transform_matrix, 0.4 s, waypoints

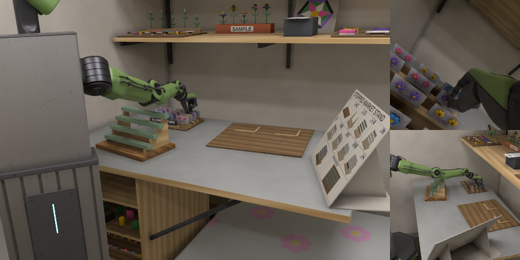R 628 -685 59, 16 -27 -95, 63 -71 31, 0, tips 20 37 125, 21 57 125, 5 34 78, -9 33 67. Base. Camera -1170 -48 559, 90 -33 -30, -35 -93 -3
matrix: 0.756 0.634 0.160 0.628 0.652 -0.709 -0.271 -0.685 -0.058 0.309 -0.949 0.059; gripper: 0.000; thumb: 0.020 0.037 0.125; index: 0.021 0.057 0.125; middle: 0.005 0.034 0.078; ring: -0.009 0.033 0.067
base: 0.000 0.000 0.000

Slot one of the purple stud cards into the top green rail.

matrix: 0.756 0.637 0.153 0.627 0.652 -0.708 -0.272 -0.684 -0.065 0.305 -0.950 0.057; thumb: 0.021 0.046 0.122; middle: 0.005 0.033 0.079
base: 0.000 0.000 0.001
